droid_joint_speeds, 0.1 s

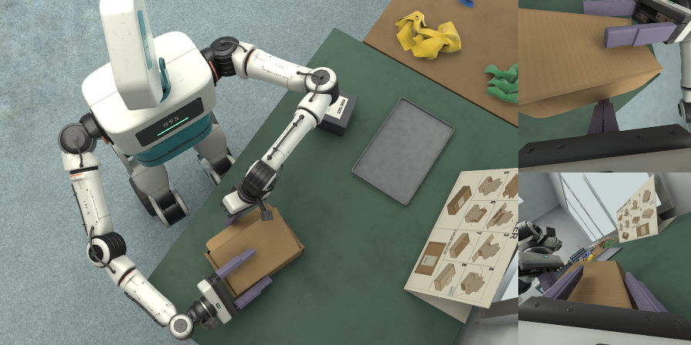R joints 67 20 -54 44 140 -79 -42, 594 -4 913, -10 99 -9, 72 1 -70, 100. L joints 107 31 -95 101 114 -68 70, 439 -2 897, 1 -42 -91, 3 -90 42, 0. Torso joints 215. Base. Camera 793 -111 2346, -28 17 -94, 54 84 -1

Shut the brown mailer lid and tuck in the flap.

[-0.05, 0.06, 0.03, 0.13, 0.04, 0.10, 0.20, 0.22, -0.07, -0.10, 0.03, -0.33, 0.03, -0.10, -0.23, 0.96, 0.000, 0.000, 0.000, 0.00]
